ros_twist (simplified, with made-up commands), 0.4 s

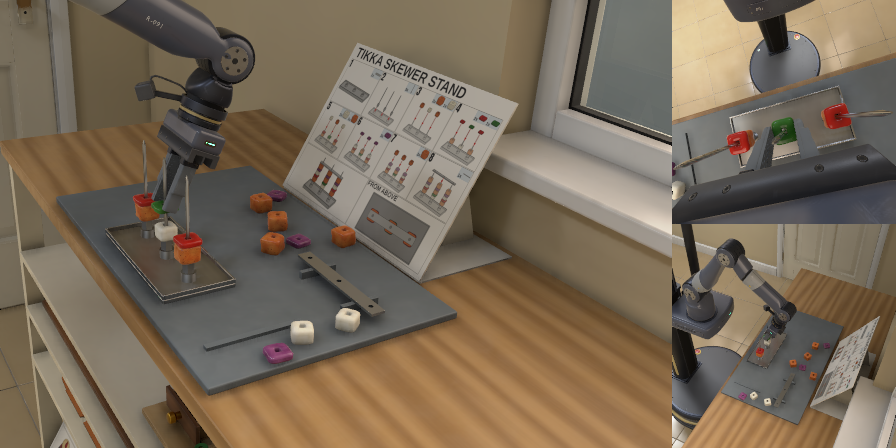R 463 -40 112, -41 1 -91, 0 100 1, 31. Base. Camera 56 -1072 585, 51 75 -42, 84 -54 6

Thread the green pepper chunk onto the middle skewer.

twist: {linear: {x: 0.000, y: 0.000, z: -0.056}, angular: {x: 0.00, y: 0.01, z: 0.00}}
gripper: {position: 0.043}
cmd_vel: {linear: {x: 0.000, y: 0.000}, angular: {z: 0.000}}
